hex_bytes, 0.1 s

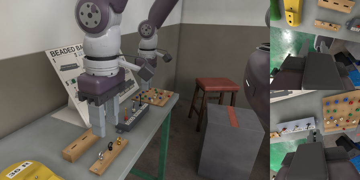R 48 283 685, 0 100 1, 46 -1 89, 11. L -63 230 336, -1 100 0, 46 0 89, 40. Base. Camera 389, 0 40 92, 100 -1 0

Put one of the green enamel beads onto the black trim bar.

82D79F820800800800FED800800800800800800936800800800
